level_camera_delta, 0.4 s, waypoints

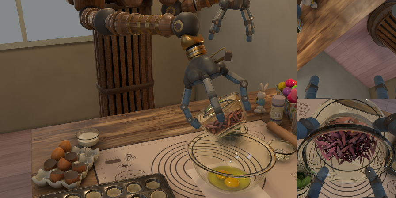R 197 409 837, 32 84 -44, -92 38 5, 131, tips 0 -77 179, 76 0 179, 0 73 179, -73 0 179. L 360 290 1400, 0 100 0, -91 0 -41, 195, tips 0 110 179, 110 0 179, 0 -110 179, -110 0 179. Camera 614, -1 39 92, 100 3 0

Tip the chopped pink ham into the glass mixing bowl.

R506499501499497498485t500524497i462500493m502464493r536500493 L500500500500500500500
